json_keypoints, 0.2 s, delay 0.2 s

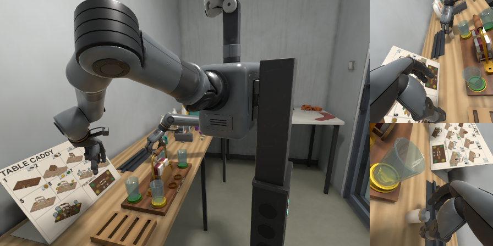R 583 -105 80, 33 -9 -94, 26 96 0, 48, tips 17 15 123, 26 79 124, 6 79 125, -13 40 67. L 439 348 230, -1 0 -100, -71 71 0, 72, tips 17 -2 123, 28 -90 125, 6 -91 124, -13 -40 66. Base. Camera -183 691 545, 53 -80 -27, -84 -53 -6
{"right": {"points": [543.0, -94.2, 192.3, 574.1, -137.7, 79.6, 592.0, -72.0, 79.8], "thumb": [16.9, 14.7, 123.4], "index": [26.5, 79.1, 124.5], "middle": [5.6, 79.3, 124.7], "ring": [-13.1, 40.2, 67.1]}, "left": {"points": [439.9, 348.4, 349.6, 406.8, 381.1, 229.8, 471.7, 315.8, 229.4], "thumb": [16.6, -2.2, 123.5], "index": [27.5, -90.4, 124.9], "middle": [5.6, -91.1, 124.5], "ring": [-13.1, -40.2, 66.5]}, "base": [0.0, 0.0, 0.000]}

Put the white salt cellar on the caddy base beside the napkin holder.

{"right": {"points": [543.2, -94.1, 167.2, 574.3, -137.7, 54.6, 592.2, -72.0, 54.7], "thumb": [16.8, 14.6, 123.5], "index": [26.4, 79.3, 124.4], "middle": [5.6, 79.2, 124.7], "ring": [-13.1, 40.2, 67.2]}, "left": {"points": [439.8, 348.5, 349.6, 406.6, 381.3, 229.8, 471.9, 315.7, 229.4], "thumb": [16.7, -1.7, 123.4], "index": [27.8, -90.5, 124.9], "middle": [5.6, -91.9, 124.1], "ring": [-13.3, -40.2, 66.6]}}
